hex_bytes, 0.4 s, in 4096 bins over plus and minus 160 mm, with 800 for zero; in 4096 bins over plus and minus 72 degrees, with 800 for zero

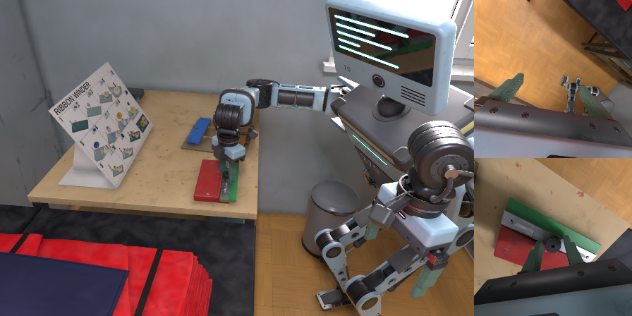R -3 658 888, 0 100 0, 61 0 -79, 40. L 279 442 376, 0 100 0, -29 0 96, 110. Base. Camera 698, 2 56 83, 100 -4 0

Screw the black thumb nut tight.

8028007FD8008017B7FFF800800800800800800000800800800
